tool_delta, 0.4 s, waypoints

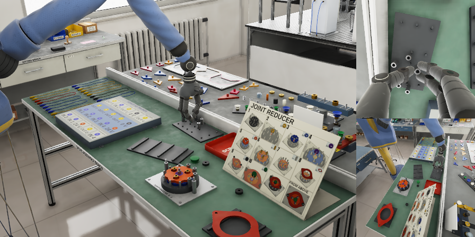R 19 828 1851, 1 100 0, -77 1 -63, 5, tips 0 -14 176, 15 14 178, -15 12 178. Base. Camera 905, -2 41 91, 100 6 0

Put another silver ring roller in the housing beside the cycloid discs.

R539542447500500500497t500502499i500499499m500499500 B500501500
